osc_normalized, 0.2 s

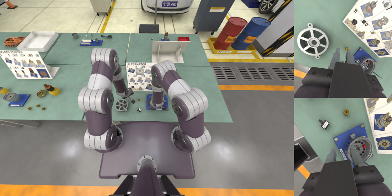R 363 -37 120, 32 15 -94, 93 -26 27, 48. L 441 153 164, 40 -5 -92, 43 -87 24, 22. Base. Head 0 62. Camera 7 1 918, 47 0 -88, 0 -100 0

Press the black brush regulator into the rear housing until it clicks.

[-0.004, 0.283, -0.123, -0.204, 0.178, 0.476, -0.02, -0.087, 0.320, 0.059, 0.000, 0.015, 0.215, 0.53, 0.000, 0.000, 0.000, 0.000, 0.000]
